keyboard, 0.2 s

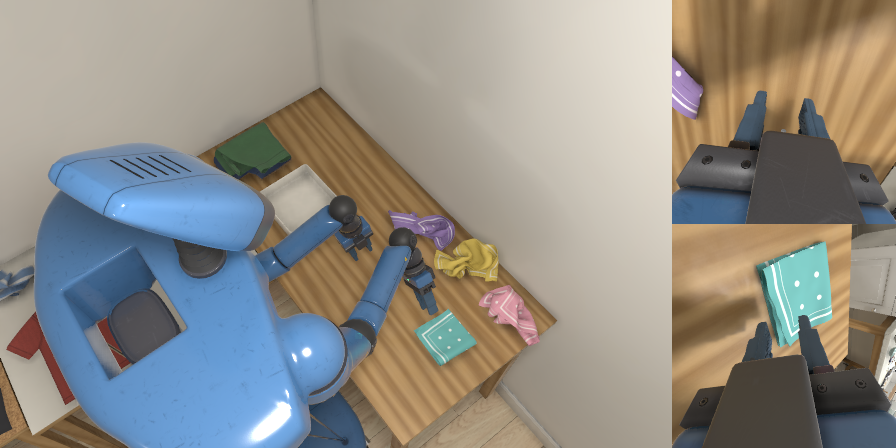R 193 1518 645, 34 77 -54, 39 -64 -66, 34. L 4 1477 810, 21 98 -3, -83 16 -53, 40. Base. Camera 2378, -4 85 52, 100 5 0

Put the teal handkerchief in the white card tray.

R> d5 r15 s11 i7 q1 j1
